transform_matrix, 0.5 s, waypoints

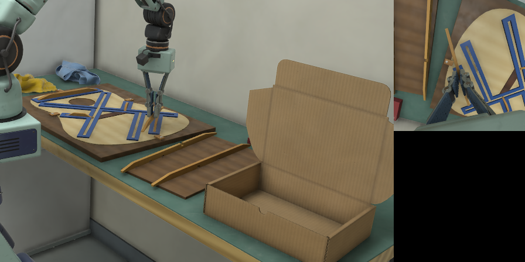R 536 100 90, 0 -1 -100, -66 75 -1, 6. Base. Camera -408 -1232 633, 60 72 -34, 78 -62 8
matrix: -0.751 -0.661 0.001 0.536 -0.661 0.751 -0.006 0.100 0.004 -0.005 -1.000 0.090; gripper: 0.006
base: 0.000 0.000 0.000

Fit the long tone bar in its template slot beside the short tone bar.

matrix: -0.629 -0.777 0.008 0.535 -0.777 0.629 -0.007 0.177 0.000 -0.010 -1.000 0.072; gripper: 0.000
